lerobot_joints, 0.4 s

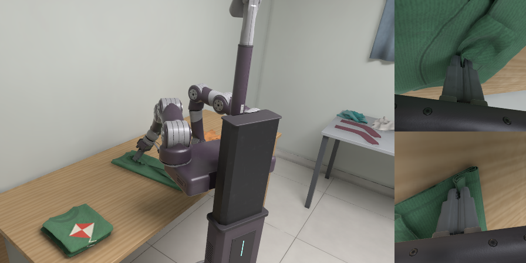R joints -18 74 0 118 -83 -38 69, 281 25 24, -27 55 -79, -37 70 62, 4. L joints -16 72 32 33 -45 48 80, 594 158 32, 20 49 -85, -56 77 31, 3. Torso joints 777. Base. Camera -890 702 920, 77 -49 -41, -51 -86 7
{"right_j1.pos": -17.9, "right_j2.pos": 74.2, "right_j3.pos": 0.1, "right_j4.pos": 117.5, "right_j5.pos": -83.0, "right_j6.pos": -37.9, "right_j7.pos": 69.5, "right_grip.pos": 4, "left_j1.pos": -16.0, "left_j2.pos": 71.7, "left_j3.pos": 32.5, "left_j4.pos": 33.0, "left_j5.pos": -44.8, "left_j6.pos": 48.3, "left_j7.pos": 80.0, "left_grip.pos": 4, "t1.pos": 776.8, "forward.pos": 0.0, "left.pos": 0.0, "turn_left.pos": 0.0}

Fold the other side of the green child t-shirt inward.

{"right_j1.pos": -18.3, "right_j2.pos": 73.2, "right_j3.pos": 0.1, "right_j4.pos": 118.3, "right_j5.pos": -82.6, "right_j6.pos": -37.1, "right_j7.pos": 69.7, "right_grip.pos": 28, "left_j1.pos": -15.9, "left_j2.pos": 70.9, "left_j3.pos": 32.9, "left_j4.pos": 33.4, "left_j5.pos": -44.6, "left_j6.pos": 47.6, "left_j7.pos": 79.8, "left_grip.pos": 28, "t1.pos": 776.9, "forward.pos": 0.1, "left.pos": 0.1, "turn_left.pos": 0.0}
